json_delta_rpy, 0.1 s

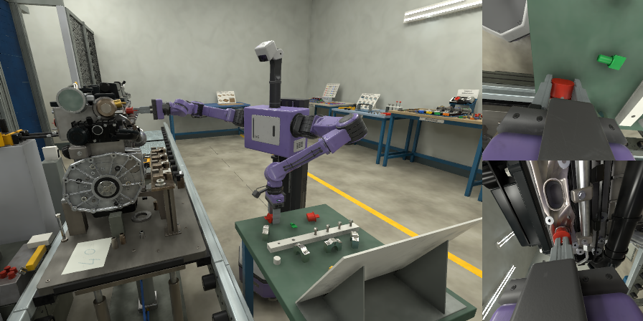R 673 -343 458, 91 -42 0, 0 0 -100, 3. L 399 285 16, 0 0 -100, 49 87 0, 41. Base. Camera 1169 886 587, -66 -69 -30, -72 70 -2

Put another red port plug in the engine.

{"right": {"position": {"x": 1.1, "y": -0.3, "z": -0.3}, "grip": 0.00}, "left": {"grip": 0.33}}
